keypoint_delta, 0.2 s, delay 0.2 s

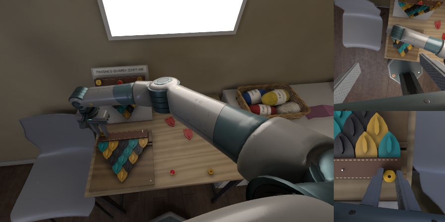R -325 695 428, 1 100 0, -100 1 4, 26. L -361 78 376, 0 100 0, 93 0 37, 128. Base. Head -21 50. Camera 768, 0 77 64, 100 0 0

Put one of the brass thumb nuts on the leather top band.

R501501500463501484535500516 L500500500500501501500500501 B500500500
